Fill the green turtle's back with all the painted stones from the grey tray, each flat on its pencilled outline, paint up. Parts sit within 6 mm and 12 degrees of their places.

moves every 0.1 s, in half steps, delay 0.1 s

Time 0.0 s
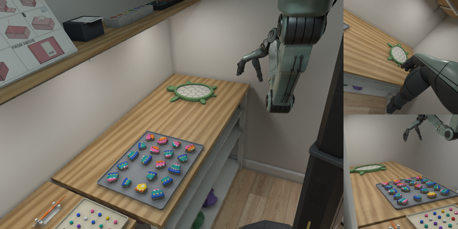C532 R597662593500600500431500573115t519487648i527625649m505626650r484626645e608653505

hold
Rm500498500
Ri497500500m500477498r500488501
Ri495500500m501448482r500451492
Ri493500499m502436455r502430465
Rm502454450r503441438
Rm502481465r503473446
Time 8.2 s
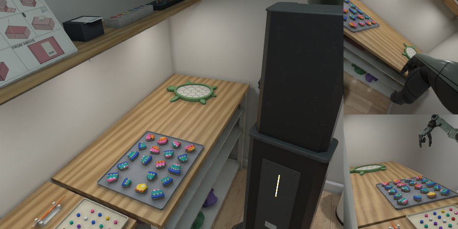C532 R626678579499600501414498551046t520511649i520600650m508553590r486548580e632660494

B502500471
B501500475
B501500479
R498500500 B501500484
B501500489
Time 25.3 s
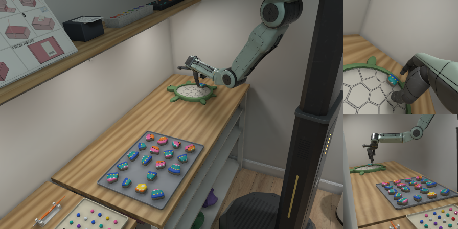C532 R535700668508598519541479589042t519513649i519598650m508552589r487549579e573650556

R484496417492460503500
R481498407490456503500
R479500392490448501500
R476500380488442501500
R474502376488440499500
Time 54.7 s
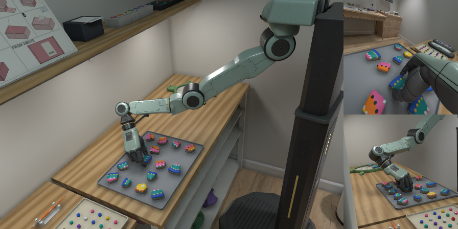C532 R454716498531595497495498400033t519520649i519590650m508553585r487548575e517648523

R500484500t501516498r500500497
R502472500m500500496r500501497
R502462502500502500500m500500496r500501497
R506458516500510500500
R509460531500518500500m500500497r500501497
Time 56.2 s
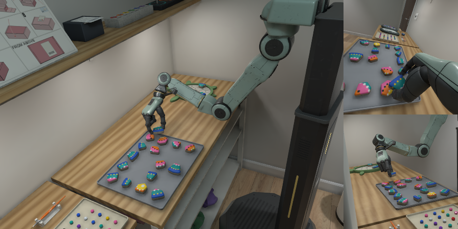C532 R469702545509595470412494452033t520520649i520590650m508554576r487552567e558680541

R536496601500562502500
R536498601500562502500
R536498599500560502500
R536500597500560502500
R536500597502562502500
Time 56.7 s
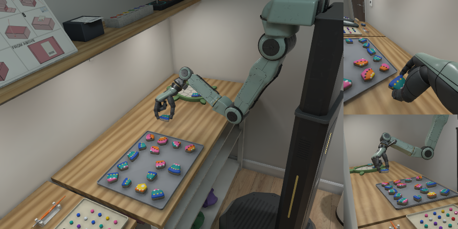C532 R478701573488594469401491510033t520520649i520590650m508554576r487552567e574687541

R534500597502562500500
R534498597502562500500
R534500597504562502500
R534502597504562502500
R534502597504562502500
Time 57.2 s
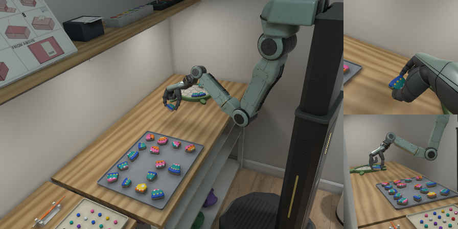C532 R487700600471594481423489563033t520520649i520590650m508554576r487552567e581689538

R532500597504562500500
R531502595504562500500
R531502595506562499500
R529502596506564499500
R527502596506564497500
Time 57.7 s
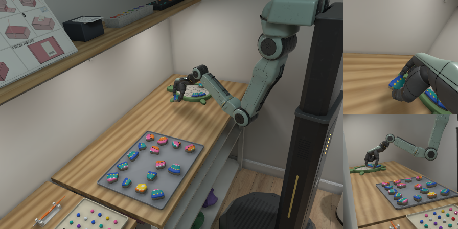C532 R497701628465594503472487595033t520520649i520590650m508554576r487552567e580688540

R527504596506562497500
R527504596504562498500
R527504596504562498500
R525502596506562497500
R523504592506560495500
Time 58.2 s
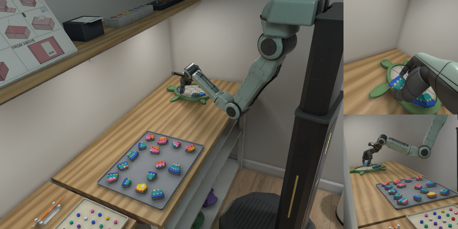C532 R505702655473593524530485594033t520520649i520590650m508554576r487552567e570682551

R520504584504556496500
R519502574502550496500
R517500569502544496500
R514500561502538496500
R511500553502534498500
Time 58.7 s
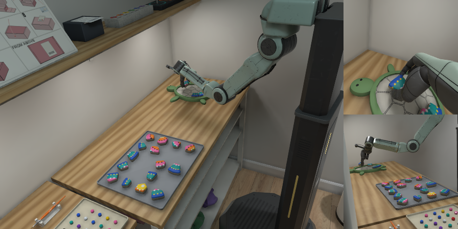C532 R512703676489593534568482571033t520520649i520590650m508554576r487552567e556667568

R510500545502530498500
R510500539502524498500
R507500527502518498500
hold
R500498500
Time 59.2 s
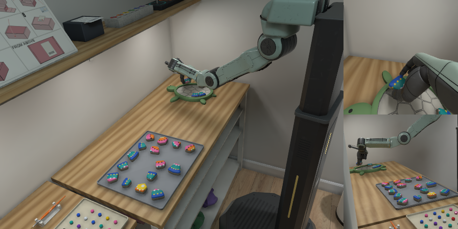C532 R514703685497593537581481556033t520520649i520590650m508554576r487552567e549653578

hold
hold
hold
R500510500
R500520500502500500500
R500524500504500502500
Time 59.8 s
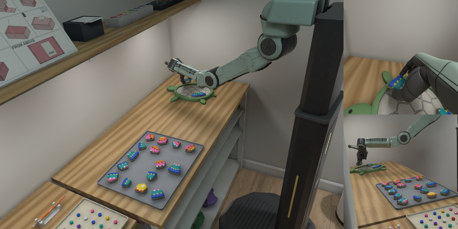C532 R515705685497593537580480556033t520520649i520590650m508554576r487552567e549653578

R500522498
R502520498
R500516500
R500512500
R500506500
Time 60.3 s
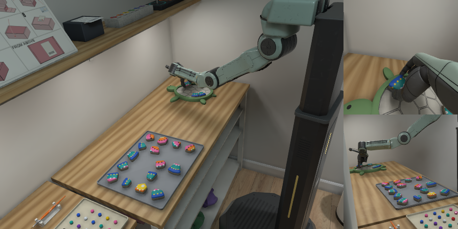C532 R514711685496592538581480556030t520522649i520588650m508554576r487552567e549653578

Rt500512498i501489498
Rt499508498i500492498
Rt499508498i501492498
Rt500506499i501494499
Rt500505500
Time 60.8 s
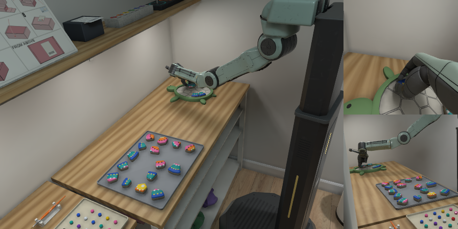C532 R514711685496592538581480556000t521542645i522568646m508554576r487552567e549653578

Rt500504500i500496500
R500502500
Rt500500499i500499500
R502502500t500498500i500501500
R502502502t500497500i500502500
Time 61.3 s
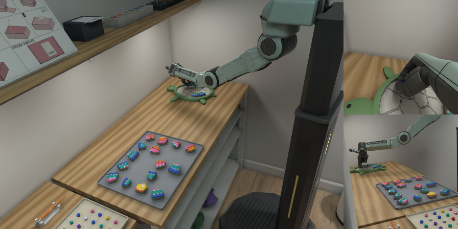C532 R515711685496592538581480556000t521545645i523566647m508554576r487552567e549653578

R502500502i500503499
R502494502t500498500i500503500
R502486500t500496500i500504500
R500470500t499490501i498510502m500499503r500498503
R498460498500498500500t499485503i498516503m500497505r500497507
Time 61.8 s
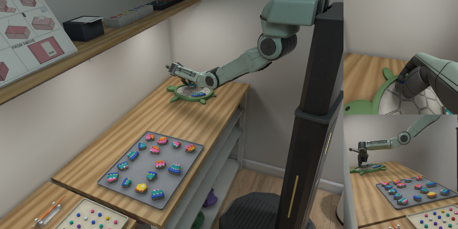C532 R515708686496592538581480556005t521539646i522572647m508554577r487552568e550654578

R490462483498492500500t499482503i498519503m500499509r500497508
R483474466498484498500t499483502i498517502m500500507r500498507
R479482452498478498500t500485501i499515501m500501507r500499505
R476486442496472498500t500487500i500512500r500500504
R471490430496466498500m500500503
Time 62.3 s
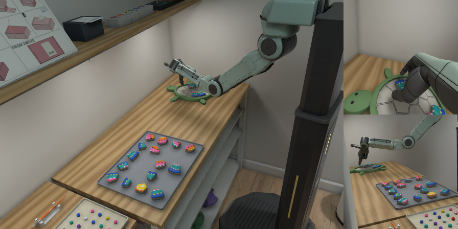C532 R510701675491593535570481569043t520514649i520599650m508552588r487548579e554665568

R466494423496462498500i500504500
R466496415496458498500
R458498404494452497500
R454500396494448497500
R451500390494444497500
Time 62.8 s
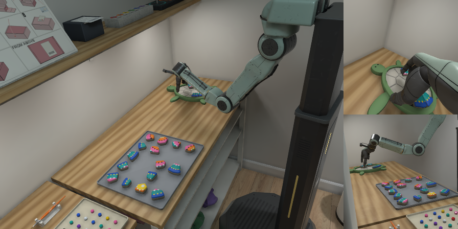C532 R499700650481595525534483592049t520509649i520603650m508552589r487548580e563679551

R451500388493444495500
R451500390493444495500
R449502390495444494500
R449502390495444494500
R447504391495444494500
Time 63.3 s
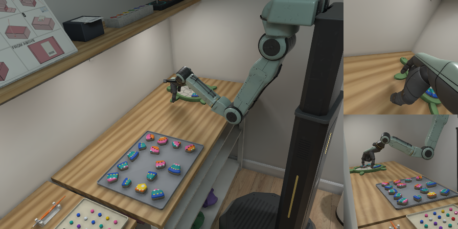C532 R486700618478597510482486597049t520509649i520603650m508552589r487548580e571686538

R447504391495444494500
R447504389497444494500
R447504389497444494500
R447506389497444492500
R447506389499444492500
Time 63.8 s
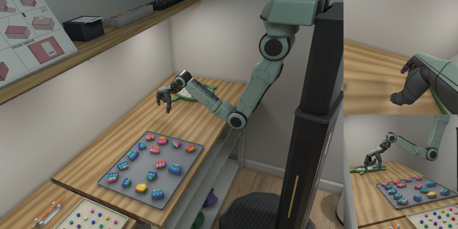C532 R472701587483599498434490574049t520509649i520603650m508552589r487548580e572688532

R447506389501444494500
R447508387501444494500
R447508387499444494500
R447510387501444494500
R445510387502444496500
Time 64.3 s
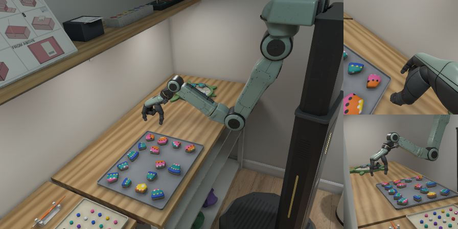C532 R458702556492600495405494530049t520509649i520603650m508552589r487548580e566686529

R447510387502444496500
R447508387504444498500
R447508387504444498500
R447506389504444498500
R454502400504452498500
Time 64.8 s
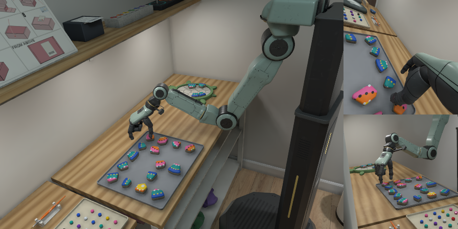C532 R444705525498600497403497477049t520509649i520603650m508552589r487548580e552681524

R462502417504460500500
R472508438502470500500
R480514458500480500500
R490510479498490500500
R495504494
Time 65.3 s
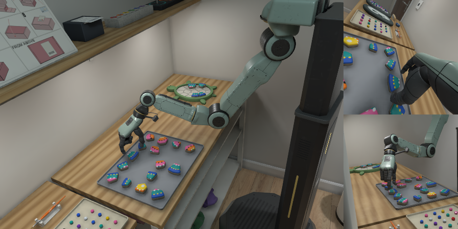C532 R438707510499600499412499453049t520509649i520603650m508552589r487548580e544676521

hold
hold
hold
R502514500t500505500i500498500
R502530500t500506500i500497500
R502536500500498502500t500506500
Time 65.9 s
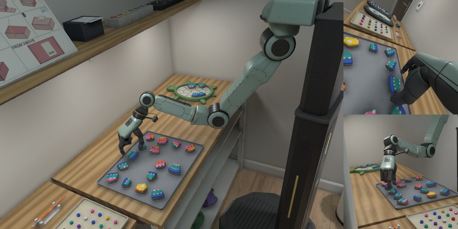C532 R438709510499600499412499453046t520512649i520602650m508552589r487548580e545677521

R500530500t500505500i500497500
R500522500500500500500t500504500i500497500
R500512500t500504500i500496500
R500506500t500504500i500496500
Ri500496500
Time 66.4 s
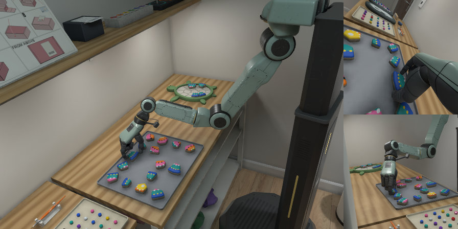C532 R438715510499600499412498452037t520519649i520597650m508552589r487548580e546677521

Rt500503500i500495500
Rt500503500i500495500
Rt500501500i500497500
Rt501507499i501492499m500500498r500500498
Rt501513498i501487498m500500496r500500496
R500494500t501515497i502485497
R500484500t501516497i502483497m500500496r500500496
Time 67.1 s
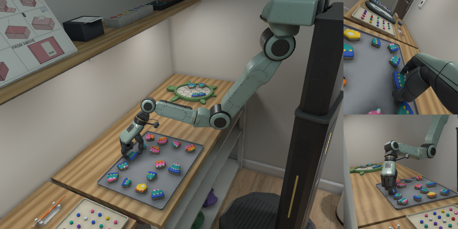C532 R438715510499600499412498452031t520522648i520592650m508552586r487548576e546677521

R500470500m500500496r500500497
R502460502500502500500m500500496r500500497
R506456518500508500500m500500496r500501497
R513460535500516500500
R522470556502524498500m500500496r500501497
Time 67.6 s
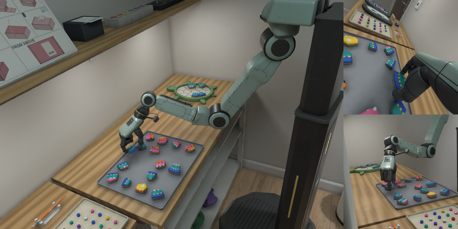C532 R439706513498600499409498458031t520522648i520591650m508552580r487549571e546677522

R530480575502532496500
R538488597500542496500m500501497r500501497
R543492612500550496500
R546494620502554496500
R546492620502554496500r500501499
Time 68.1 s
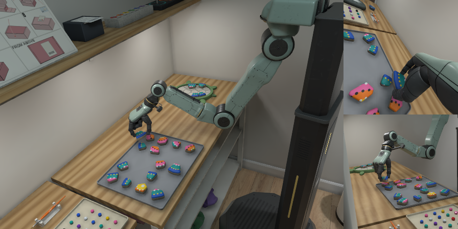C532 R450702540501600499400501498032t520522648i520591650m508553576r487551568e555681527

R548494620501554494500
R546494620499552494500
R546496622500552496500
R548496622500554496500
R548496620499554494500
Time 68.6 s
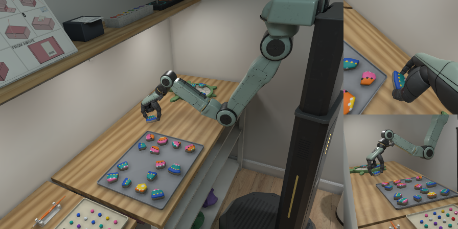C532 R463701573504600496412505547032t520522648i520591650m508553576r487551567e559682535

R546498620499554494500
R546500622500554496500
R546500622500554496500
R546500622500552496500
R546500622500552498500
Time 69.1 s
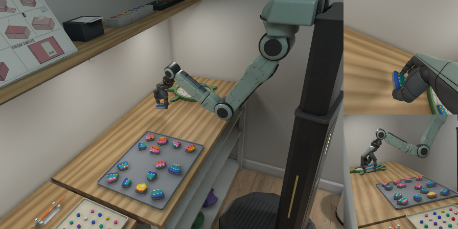C532 R476701607504600491446510584032t520522648i520591650m508553576r487551567e557679545

R548500622498554498500
R548502622498554498500
R546504622498554498500
R546504622498554498500
R548504622500554498500
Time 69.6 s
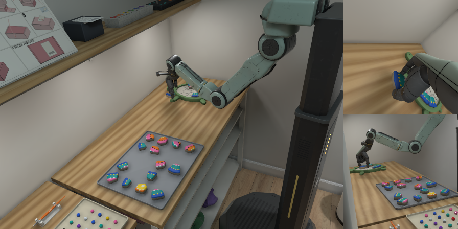C532 R488702640499599486495514599032t520522648i520591650m508553576r487551567e554669562

R548504618500552500500
R540504605500546500500
R532504585500538500500
R524502564500528500500
R518502544500518500500
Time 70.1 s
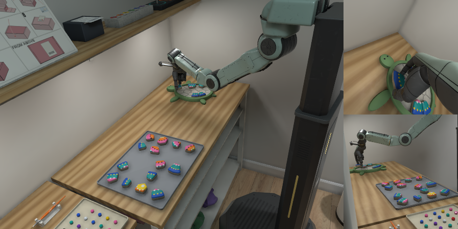C532 R499703666494599485533516593032t520522648i520591650m508553576r487551567e550654578

R508500521500510500500
hold
R500498500
R500500500502500500500
hold
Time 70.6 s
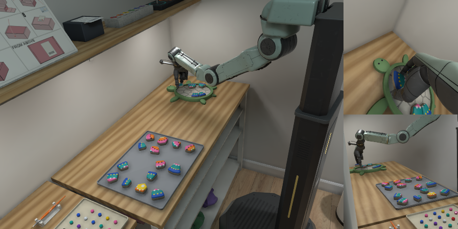C532 R500703668493599486538516591032t520522648i520591650m508553576r487551567e550651580

hold
hold
R500508498500500502500
R500520498
R500526500500502502500
R500524500
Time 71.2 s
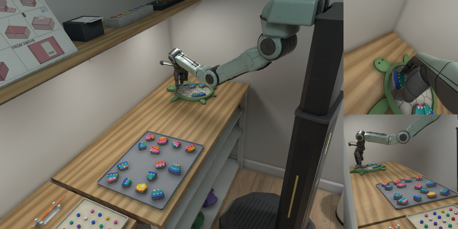C532 R500706668492599486538516591032t520522648i520591650m508553576r487551567e550652580

R500520500
R500514500
R500510500
R500506500
R500502500
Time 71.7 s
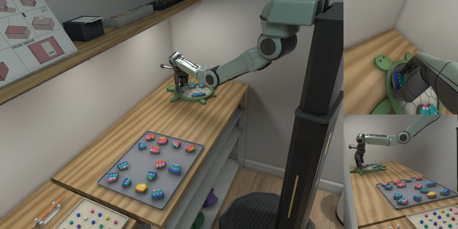C532 R500711668492599486538516591032t520522648i520591650m508553576r487551567e550653580

hold
hold
R500500498t500508499i501492499
R500502498t501500500i500499500
Rt500499500i500501500
R500498498
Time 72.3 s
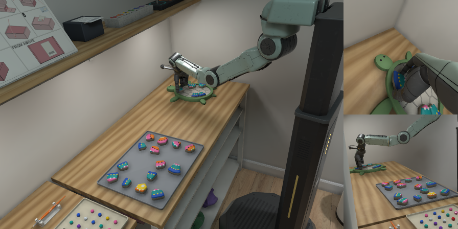C532 R500712668492599486538516591034t520520648i520592650m508553576r487551567e550653579

R500492498t499500500i500501500
R500484498t500499500i500501500
R500472498t500495500i500505500m500500502r500499502
R500464496500498500500t500492500i500508500m500499507r500498506
R498464484500492500500t500491500i500508500m500500507r500497508
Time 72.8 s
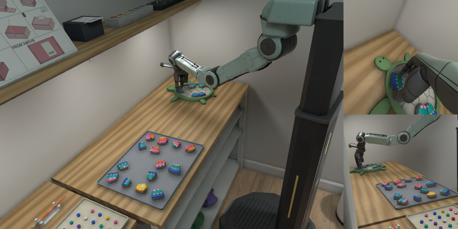C532 R499706668492599486538516591041t520516648i520598650m508553579r487550570e550653579

R499472468500484500500m500500507r500498508
R497480446500474500500m500500507r500499506
R495484428502468498500r500500504
R496490414502462498500
R495496404502456500500m500500501
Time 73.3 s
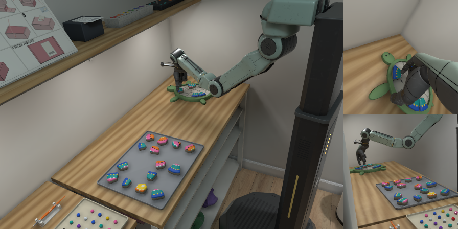C532 R499700652496599487514514598049t520510648i520602650m508553589r487548579e555666568

R492500394502450500500m500500501
R490500382500446498500
R492500376500444498500
R492500376502444500500
R492502378500444502500
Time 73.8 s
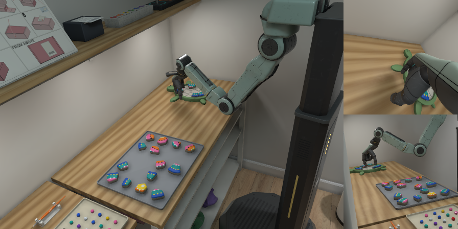C532 R497699620503599490465510593049t520509648i520602650m508553589r487548579e566681549

R494502378500444502500
R494502376500444500500
R492504376500444500500
R492504376500444502500
R492504376500444502500
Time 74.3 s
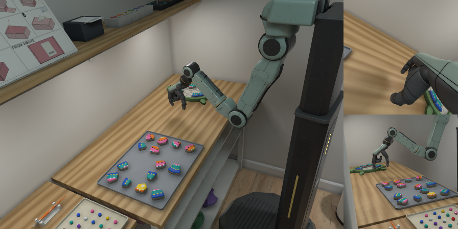C532 R496700587506600495422507563049t520509648i520602650m508553589r487548579e577689533

R492506376498444502500
R494506376498442502500
R494506376498442502500
R492506376498444502500
R492508376498444504500
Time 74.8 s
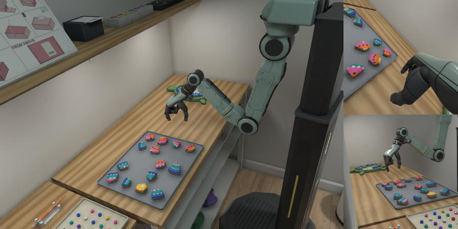C532 R494701553505600500401505514049t520509648i520602650m508553589r487548579e585692524

R494508376496444504500
R494508376496444502500
R492510378496444502500
R492512378496444504500
R492510376496444504500
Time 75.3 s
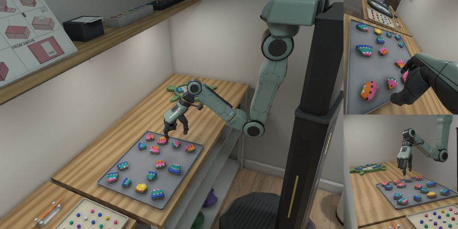C532 R492703520502600501407502462049t520509648i520602650m508553589r487548579e587693519

R494508376496444502500
R494508378496444502500
R493506386494448503500
R492502402494456501500
R495504424496466500500
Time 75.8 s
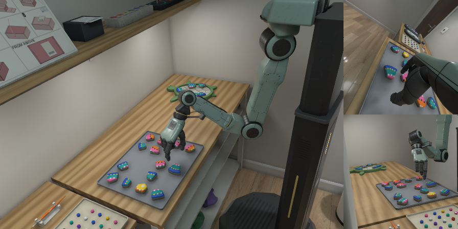C532 R491705489500600500436500423049t520509648i520602650m508553589r487548579e580691516

R497512444496474500500
R499514466496484500500
R499508486
R498502496498498500500
hold
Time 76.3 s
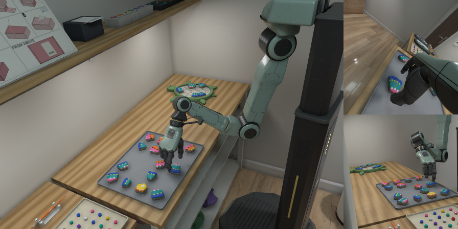C532 R490707481499600499447499415049t520509648i520602650m508553589r487548579e578691514

R500500500
hold
hold
R500514500t500503500i500498500
R500530500t500506500i500495500
R500534500
